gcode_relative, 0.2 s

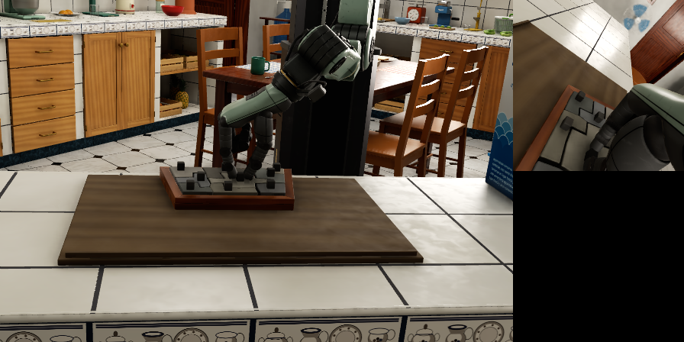R 469 -343 969, -3 -4 -100, -18 -98 5, 2, tips 20 40 149, 22 68 151, 8 54 76, -13 52 68. Base. Camera 1538 -542 1325, -93 20 -31, 19 98 6

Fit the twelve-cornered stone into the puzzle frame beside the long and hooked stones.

G91 G1 X0.2 Y0.1 Z-2.3 A0.0 B0.0 C0.0 S0.3
M100 (thumb) -0.9 -6.8 1.7
M100 (index) -1.2 7.4 2.6
